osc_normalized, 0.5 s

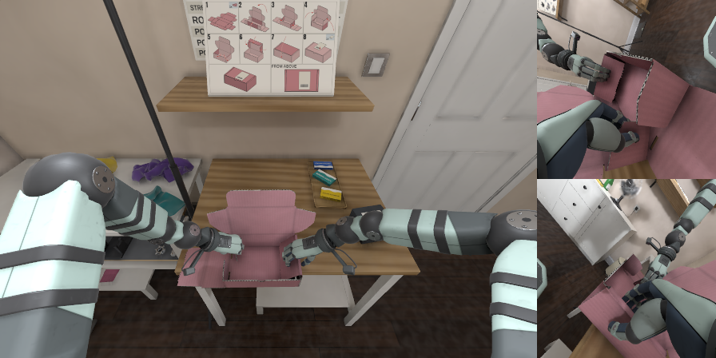R 432 -87 839, 0 16 -99, -2 99 16, 34, tips 13 19 104, 17 65 105, 3 66 106, -10 62 102. L 480 114 824, 35 0 -94, 1 100 0, 0, tips 13 -35 104, 17 -46 105, 4 -42 105, -10 -37 101. Base. Head 0 42. Camera 136 0 1455, 74 0 -67, 0 -100 0

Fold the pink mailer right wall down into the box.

[0.015, 0.003, -0.130, -0.144, 0.002, -0.010, 0.28, 0.001, 0.024, 0.000, 0.001, 0.010, 0.000, 0.000, 0.000, 0.000, 0.000, 0.020, 0.000, 0.000, 0.002, 0.000, 0.000, 0.000, 0.000, 0.99, 0.000, 0.000, 0.000, 0.000, 0.000, 0.000, 0.000, 0.000, 0.000, 0.000, 0.000, 0.000, 0.000, 0.000, 0.000, 0.000, 0.000]
